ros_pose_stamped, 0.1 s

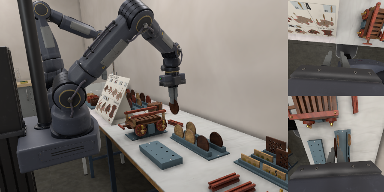R 515 -149 194, 0 0 -100, 100 -1 0, 7. L 319 264 292, 0 0 -100, -1 -100 0, 26. Base. Camera -44 -1048 440, 41 89 -20, 90 -43 -8
right_pose: {position: {x: 0.5148, y: -0.1489, z: 0.1936}, orientation: {x: 0.709, y: 0.705, z: 0.001, w: 0.001}}
right_gripper: {position: 0.0067}
left_pose: {position: {x: 0.3190, y: 0.2637, z: 0.2922}, orientation: {x: -1.000, y: 0.003, z: 0.000, w: 0.000}}
left_gripper: {position: 0.0257}
base: {forward: 0.0000, left: 0.0000, turn_left: 0.000}

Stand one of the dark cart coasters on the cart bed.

right_pose: {position: {x: 0.4820, y: -0.1070, z: 0.2090}, orientation: {x: 0.709, y: 0.706, z: 0.001, w: -0.001}}
right_gripper: {position: 0.0000}
left_pose: {position: {x: 0.3187, y: 0.2637, z: 0.2920}, orientation: {x: -1.000, y: 0.003, z: 0.000, w: 0.000}}
base: {forward: 0.0002, left: 0.0000, turn_left: 0.000}
